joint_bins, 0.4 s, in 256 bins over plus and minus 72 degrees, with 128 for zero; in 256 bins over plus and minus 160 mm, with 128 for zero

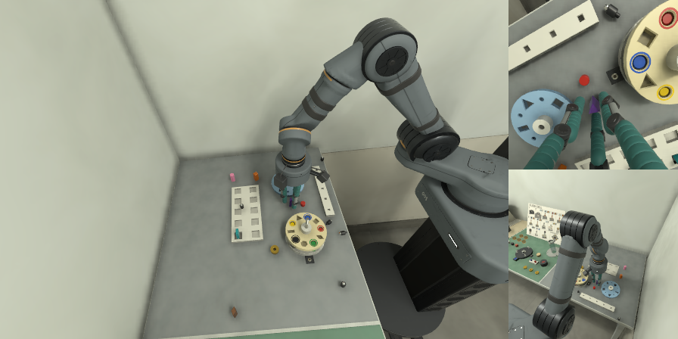R joints 41 -39 31 117 -10 37 -28, 509 -118 31, 0 0 -100, -29 96 -1, 28. Torso joints 748. Base. Camera 597 338 711, 3 -67 -74, -100 5 -9

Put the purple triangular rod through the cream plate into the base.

128 128 128 128 128 128 128 14 128 128 128 128
